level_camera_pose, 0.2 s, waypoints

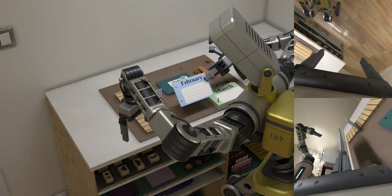R 210 1043 1561, -71 22 -66, -32 73 60, 1. L -82 927 1103, 0 100 0, -60 0 -80, 110. Base. Camera 1172, -3 59 81, 100 5 0
R552761640429522434468573560001 L480732526500600500440500420110 B500500500

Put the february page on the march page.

R560763644431520431474583549000
